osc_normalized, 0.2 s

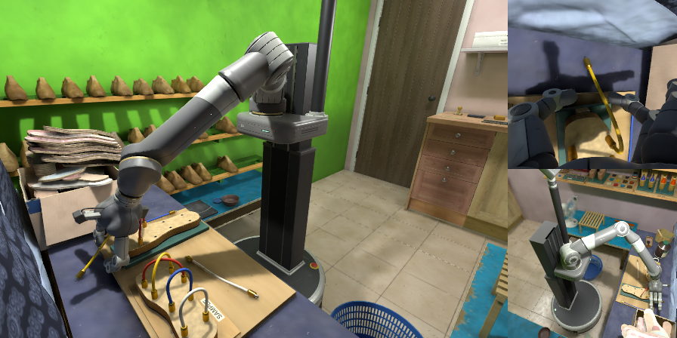R 740 72 42, 33 -31 -89, -5 -95 32, 50, tips 0 -37 159, 30 124 157, 0 36 161, -30 125 157. Base. Camera 861 732 498, -66 -66 -36, -71 70 3

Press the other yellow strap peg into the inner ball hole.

[0.000, 0.000, 0.000, 0.000, 0.000, 0.000, 0.35, 0.000, 0.000, 0.000, 0.000, 0.000, 0.000, 0.000, 0.000, 0.000, 0.000, 0.000, 0.000, 0.000, 0.000, 0.000]
